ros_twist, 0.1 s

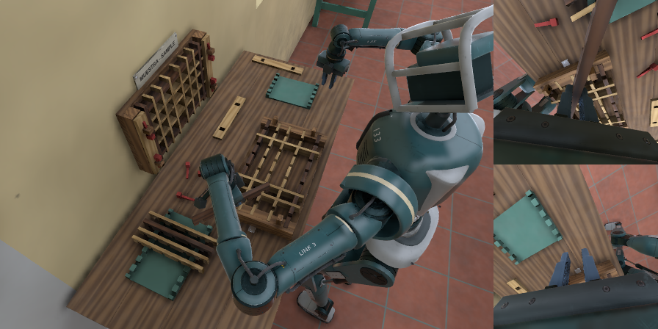R 420 -340 172, 0 0 -100, -100 1 0, 22. L 375 302 178, -10 -24 -97, 91 -41 0, 13. Base. Camera 59 678 1039, 35 -47 -81, -79 -61 1

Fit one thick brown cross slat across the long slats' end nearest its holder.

right_twist: {linear: {x: 0.000, y: 0.000, z: 0.000}, angular: {x: 0.00, y: 0.00, z: 0.00}}
right_gripper: {position: 0.022}
left_twist: {linear: {x: -0.079, y: -0.164, z: 0.001}, angular: {x: 0.03, y: 0.00, z: -1.51}}
left_gripper: {position: 0.000}
cmd_vel: {linear: {x: 0.000, y: 0.000}, angular: {z: 0.00}}
